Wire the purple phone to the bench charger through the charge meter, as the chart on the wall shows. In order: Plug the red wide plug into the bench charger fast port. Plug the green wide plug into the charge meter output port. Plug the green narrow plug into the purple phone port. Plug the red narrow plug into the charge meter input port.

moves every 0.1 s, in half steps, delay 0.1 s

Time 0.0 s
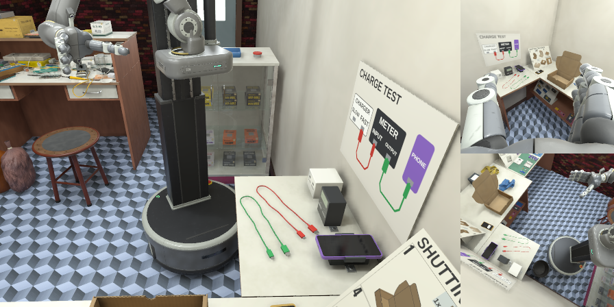C531 R399553479573510432432496427152t500408676i530590678m500590678r470590678e402466550

hold
R500506500
R500518500e500518500
R500534500e500536500
R500546500e497546499
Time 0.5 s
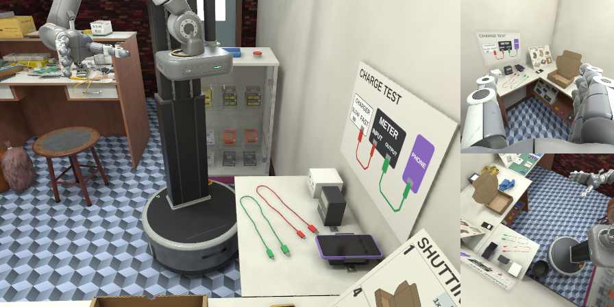C531 R399556479573510432432496427152t500408676i530590678m500590678r470590678e402468549

R500550500e495546497
R500546500e497544499
R500540500e501540502
R500534500e505538503
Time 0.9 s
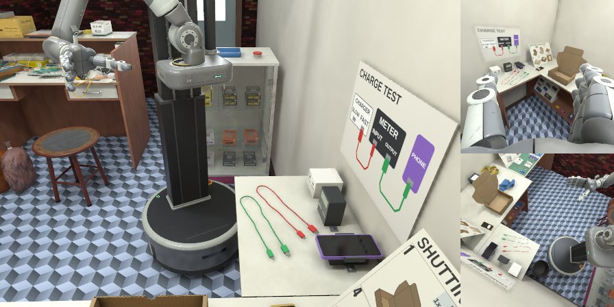C531 R399566479573510432432496427152t500408676i530590678m500590678r470590678e401478549

R500522500e509528503
hold
hold
hold
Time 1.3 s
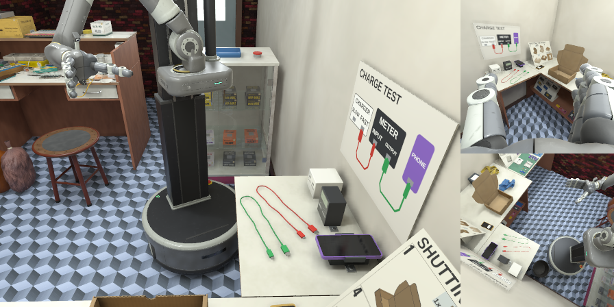C531 R399570479573510432432496427152t500408676i530590678m500590678r470590678e403483550

hold
hold
Ri500502499r500502499
Ri500510495r500510495
Ri500520490r500520490
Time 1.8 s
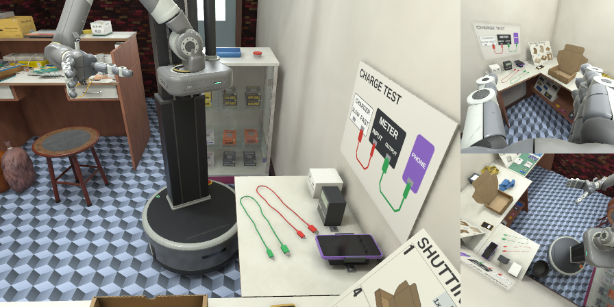C531 R399570479573510432432496427152t500408676i530591678m500590678r470591678e402483549

Ri500523487r500523487
Ri500524484r500524484
hold
Ri500510492r500510492
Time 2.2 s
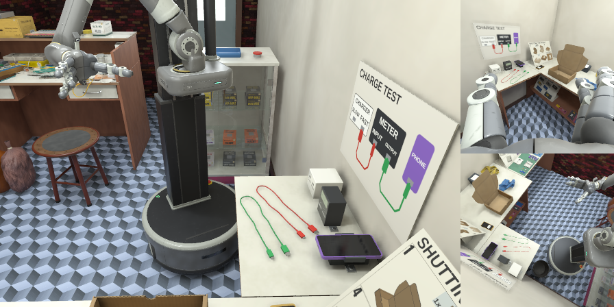C531 R399570479573510432432496427152t500407676i530619662m500590678r470619662e402483549

hold
hold
R523506492501500502500t500508500m500493500
R547510482501500504500t500512500m500488500
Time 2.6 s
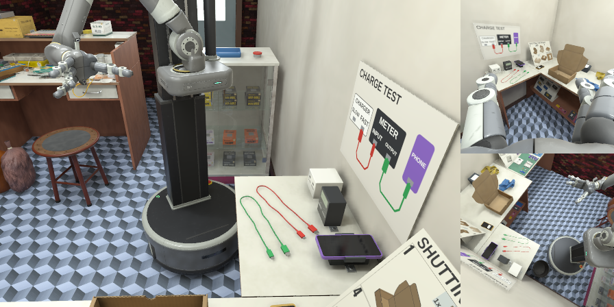C531 R399570479573511432432496427152t500408676i530625657m500590678r470625657e402483549

R571516472504500505500t500511500m500489500
R584518466504500505500t500509499m500490499
R591520464504502507500t500507499m500489499
R595522462504502507500t500507500m500489500
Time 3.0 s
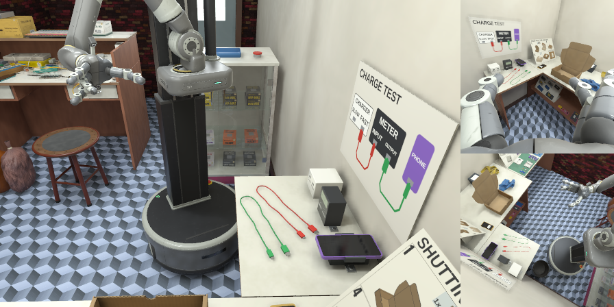C531 R415574472572514432432495427129t500422676i530625657m500574678r470625657e409481546

R597522464506500506500t500507500m500488500
R595522462507500508500t500507500m500488500
R595524462505502509500t500508500m500488500
R597524464505502509500t500508499m500488500
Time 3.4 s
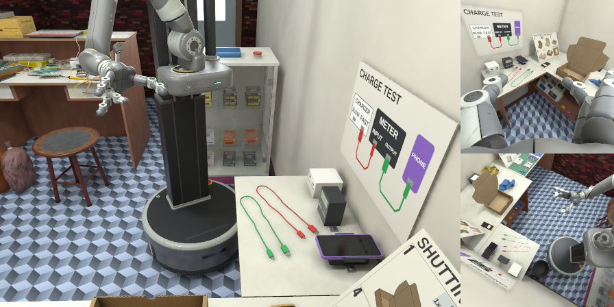C531 R436579463571521433432495427107t500429676i530625657m500560678r470625657e418477541

R597524464505502509500t500508500m500488499
R595524462505502509500t500509500m500488494
R595526462505502509500t500509500m500488488
R595528462505502509500t500510500m500487484
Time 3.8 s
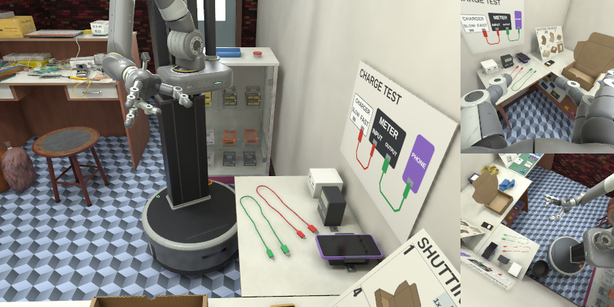C531 R458585455569527433432493427082t500438676i530625657m500544674r470625657e427476537

R595528462507502508500t500510500m500489488
R595528462507502508500t500510499m500490494
R595528462505502509500t500511492m500491498
R595530462505500509500t500512487m500494500
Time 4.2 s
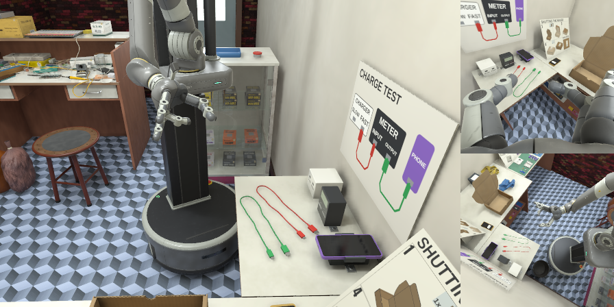C531 R479592447567534434432493427056t500450676i530625657m500530660r470625657e435476530

R593534463506502511500t500512484m500495500
R593534463506502511500t500511488e537514465
R594536465508502510500t500509494
R591538464508502512500t500507498
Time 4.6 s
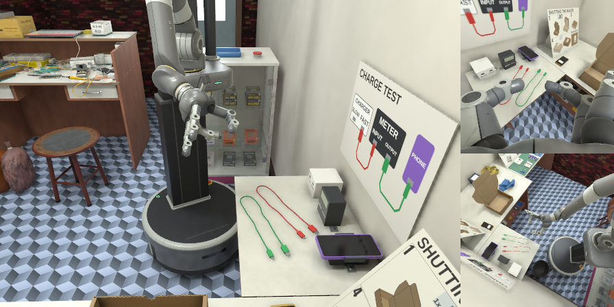C531 R499600439565541436433492427034t500466658i530625657m500524660r470625657e443479521

R591540464506502513500t500505500
R591542464506502513500t500505501
R589546464508502512500t500504500i500499501m500498499r500499501
R587548465508502512500t500505498i500497503m500494497r500497503
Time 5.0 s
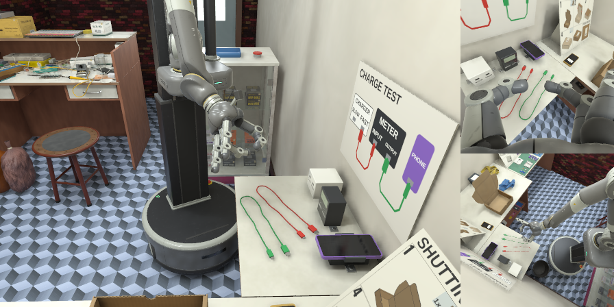C531 R519609431560550438433490426027t500472658i530625657m500523660r470625657e454485512

R584554468509500514500t500500499i500499500m500498499r500499500e561536463
R580560469509500516500t500501500i500500499m500502501r500500499e564540464
R575566471510502518500t500500501i500502498r500502498e572544468
R572572474512502517500e585548478
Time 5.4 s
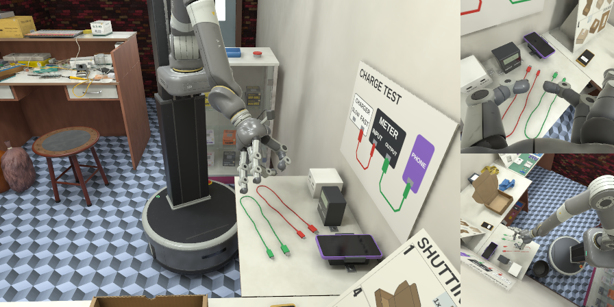C531 R537622424555561443434489426024t500474657i530623658m500521659r470623658e467493504

R560574478512500517500e600548490
R549572482510500518500e599546499
R535556486508502516500e577538502
R522540491506502511500e554528503
